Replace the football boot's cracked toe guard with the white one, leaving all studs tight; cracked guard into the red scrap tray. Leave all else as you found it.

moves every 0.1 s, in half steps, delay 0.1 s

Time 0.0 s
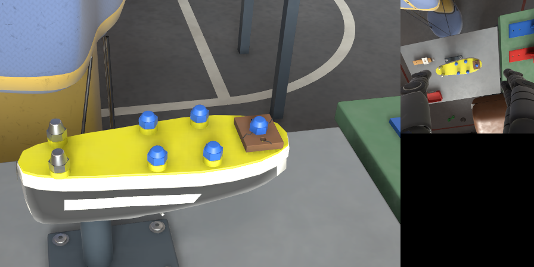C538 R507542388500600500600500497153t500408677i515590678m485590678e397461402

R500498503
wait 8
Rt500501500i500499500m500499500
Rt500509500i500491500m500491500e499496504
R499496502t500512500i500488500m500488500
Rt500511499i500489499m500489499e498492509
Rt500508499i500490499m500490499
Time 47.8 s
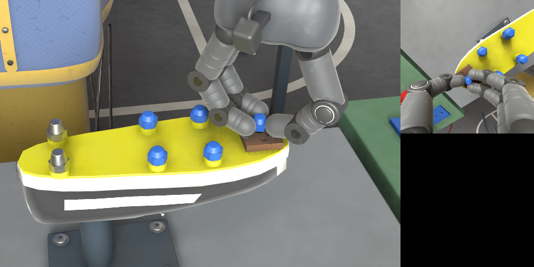C538 R520597381500600500412500548005t500483659i515511661m485510661e417464396

R502498501498494499500t500505497i500498498m500497497
R502498501500494500500t500505498i500497498m500496498
R500496503500494500500t500502499i500498499m500498499
Rt500499500i500499500m500499500
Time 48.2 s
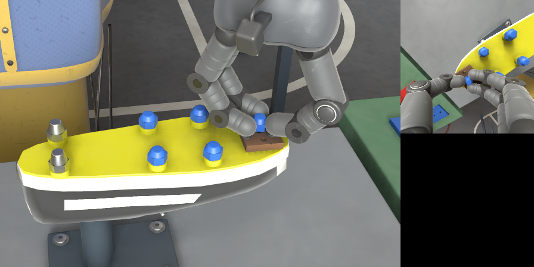C538 R521597381500600500410500544004t500485658i515512660m485511660e417464396

Rt500497500i500501500m500502500
Rt500496500i500503500m500503500
Rt500496500i500504500m500504500
Rt500494500i500508500m500509500
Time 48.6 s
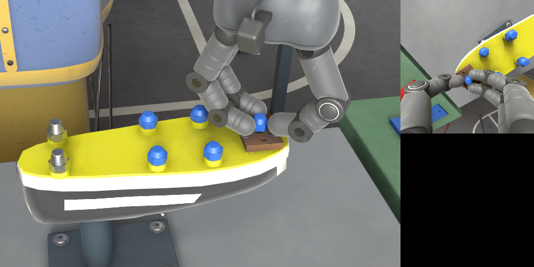C538 R521597381500600500410500543009t500482658i515513660m485513661e416463397

Rt500497500i500508500
Ri500505500
hold
Rm500500499
hold
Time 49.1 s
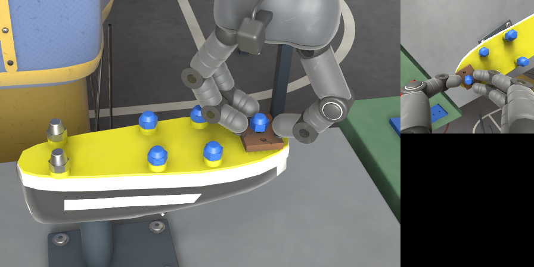C538 R521597381500600500410500543021t500478658i515521660m485521660e417463397

R499498502500502500500
R499500502500506500500
R500500500500508500500t500505500i500495500m500495500
hold
R499498502i500495500
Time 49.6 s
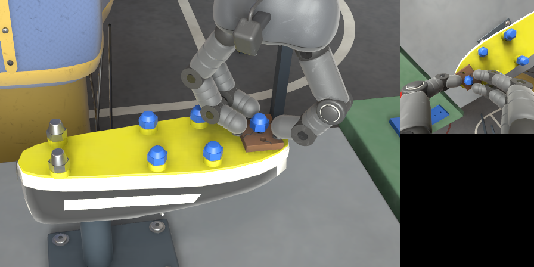C538 R521597381500600500411500546019t500479658i515520660m485519660e416464396

Rt500503500i500495500m500495500
Rt500503500i500495500m500495500
Rt500503500i500495500m500495500
Rt500498500i500495500m500495500
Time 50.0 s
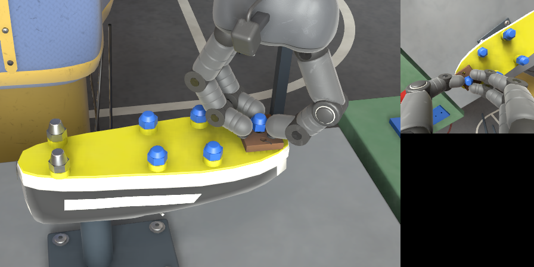C538 R520597380500600500412500547008t500484658i515514660m485514660e416464396

Ri500495500m500495500
R500498503500498500500t500500499i500499500m500497500
R502498501500494500500t500503499i500499499m500498499
R502498501500494500500t500505498i500498498m500498497
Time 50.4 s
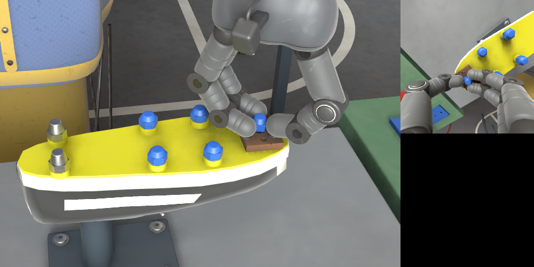C538 R520597381500600500411500546006t500483658i515510661m485511661e416464396

R502498501500496500500t500502499i500498499m500498499
Rt500499500i500499500m500499500
Rt500497501i500501501m500501501
Rt500495500i500503500m500502500
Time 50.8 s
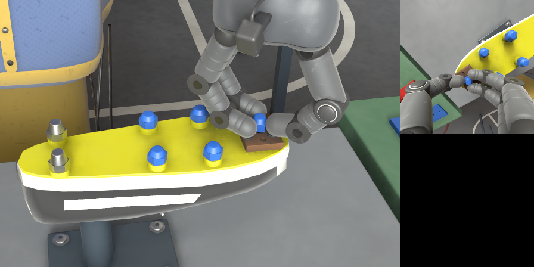C538 R520597381500600500410500543006t500483658i515510661m485512661e416464396

Rt500495500i500504500m500504500
Rt500493500i500510500m500510500
Rt500497500i500511499m500510499
Rt500500501i500507499m500508499
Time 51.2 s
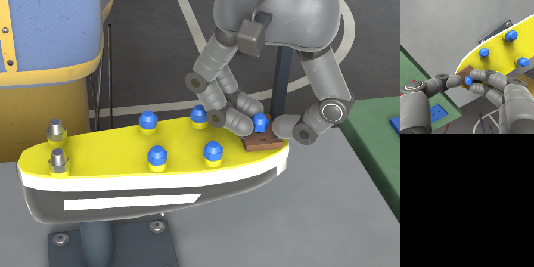C538 R521597380500600500410500543019t500477658i515517661m485518661e416464396

Rt500502500i500502499m500502499
Ri500499500m500499500
Rm500498500
hold
R499498502500506500500m500499500
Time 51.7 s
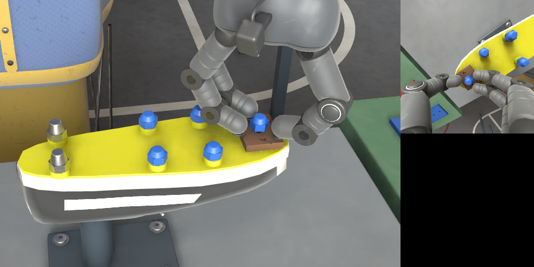C538 R521597381500600500410500543021t500478658i515521660m485521660e416464396

R498498503500508500500t500504500i500495500m500495500
R500498503500506500500
R500498503t500504500i500495500m500495500
Rt500503500i500495500m500495500
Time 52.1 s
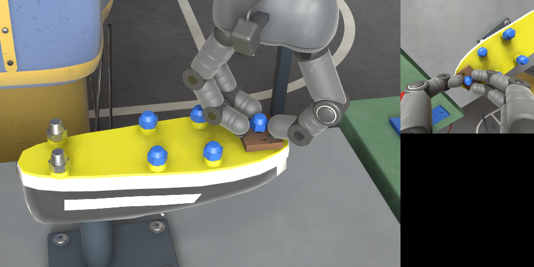C538 R521597380500600500412500547013t500481658i515517660m485517660e416464395

Rt500503500i500495500m500495500
Rt500503500i500495500m500495500
Rt500499500i500495500m500495500
Ri500495500m500495500
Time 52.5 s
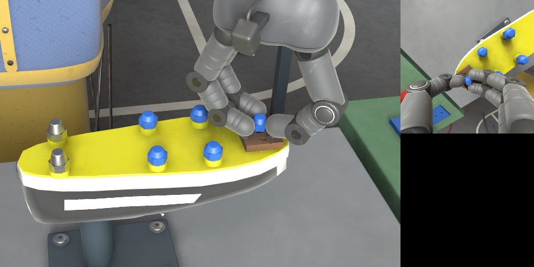C538 R520597381500600500412500547006t500484659i515511660m485512661e416464395

R500498503500496500500t500500499i500500499m500499499
R502498501500494500500t500503499i500499499m500499499
R502498501500494500500t500505498i500498498m500498498
R500498503499494502500t500502499i500498499m500498499
Rt500499500i500499500m500499500
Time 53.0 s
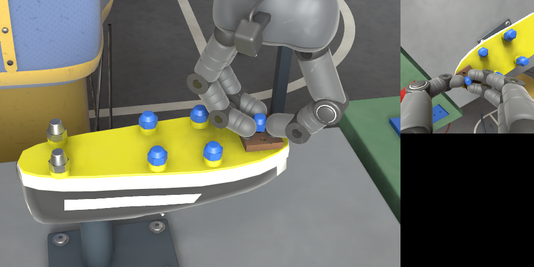C538 R520597381500600500410500544005t500484658i515511660m485512661e416464396

Rt500497500i500501500m500501500
Rt500496500i500503500m500503500
Rt500495500i500504500m500504500
Rt500493500i500510500m500510500
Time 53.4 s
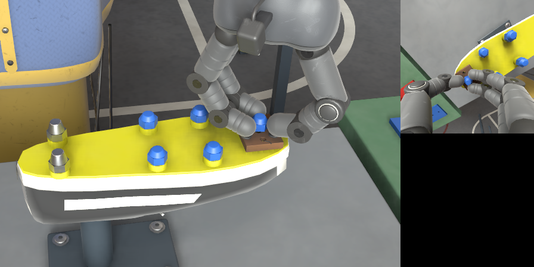C538 R520597381500600500410500543010t500481658i515512660m485513661e417463397

Rt500497500m500508500
Rt500500501i500506500m500505500
Rt500502500i500502500
hold
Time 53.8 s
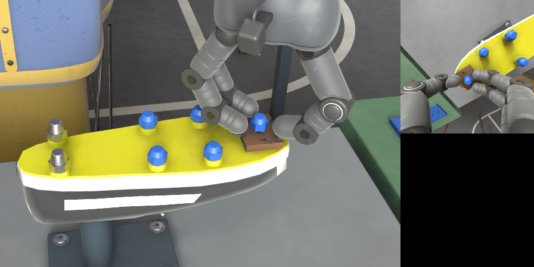C538 R520597381500600500410500543021t500478658i515521660m485521661e417463397

hold
R500498500500504500500
R500498500500508500500t500504500i500495499m500495499e500502497
R499498502500508500500t500505500m500494499e500502497
R500498503i500495500e500502497
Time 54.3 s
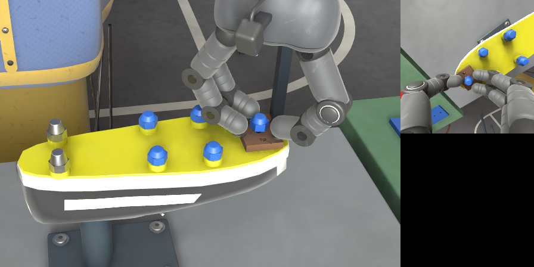C538 R521597380500600500411500546016t500480658i515519660m485519660e417464397

Rt500503500i500495500m500495500e500502497
Rt500503500i500495500m500495500
Rt500503500i500495500
Rt500501500i500495500m500495500
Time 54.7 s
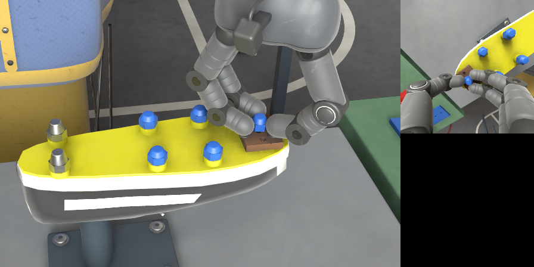C538 R521597381500600500412500547007t500484659i515513660m485513660e417464397

Rt500498500i500501500m500495500
R499498502500498500500i500501500m500494500
R499498502500496500500t500502499i500498499m500499499
R502498501500494500500t500505498i500496498m500498497
R502500501500494500500
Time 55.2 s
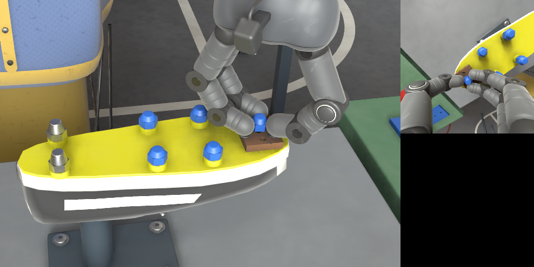C538 R520597381500600500411500545005t500483659i515511660m485511661e417463397

Rt500502498i500500499m500500498
Rt500496500i500505500m500505500
Rt500493501i500509501m500509501
Ri500509501m500509501
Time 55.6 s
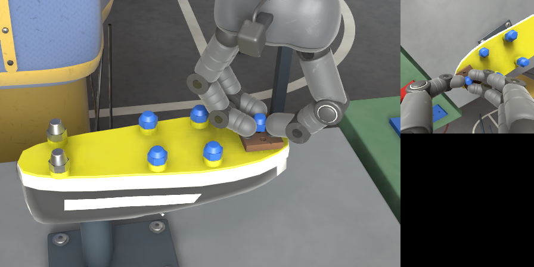C538 R521597381500600500410500543006t500484658i515512659m485512660e417463397

Rm500506500
hold
hold
hold
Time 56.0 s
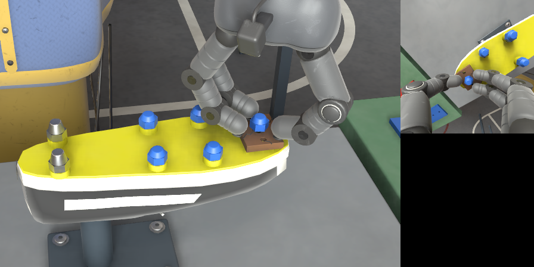C538 R521597381500600500410500543021t500478659i515521660m485521660e417463397

Rm500499500
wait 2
R499496502498504499500
R499496502498506499500t500504500i500495500m500496500
R499498502500506500500t500505500m500495500
R500498503t500505500i500495500m500495500
Rt500504500i500495500m500495500
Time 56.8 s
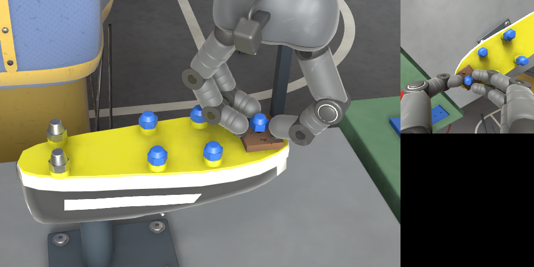C538 R520597380500600500412500547013t500482659i515517660m485517660e417464396

Rt500503500i500495500m500495500
Rt500503500i500495500m500495500
Rt500498500i500495500m500495500
Rt500498499i500499499m500494499
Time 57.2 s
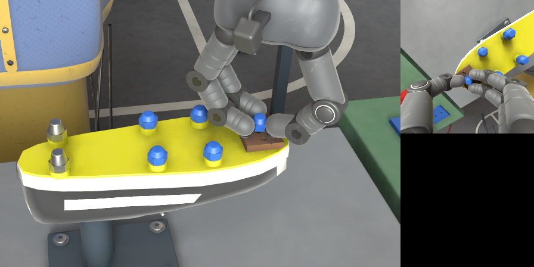C538 R521597381500600500412500547005t500484659i515512661m485512661e417463396

R499498502500498500500t500502499i500499499m500499499
R502498501500496500500t500505498i500498498m500499498
R502498501500494500500t500506497i500496498m500497497
Rt500503498i500497498m500497498
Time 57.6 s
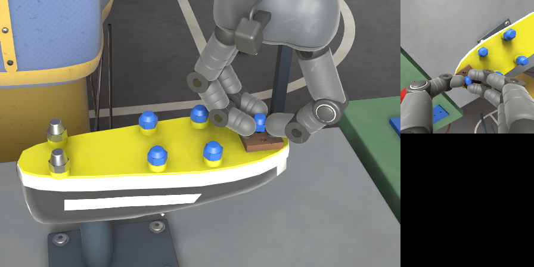C538 R521597381500600500411500545004t500485659i515511660m485511660e417463397

R499498502500496500500t500499500i500499500m500499500
Rt500498501i500501501m500501501
Rt500497500i500503500m500502500
Rt500496500i500504500m500504500
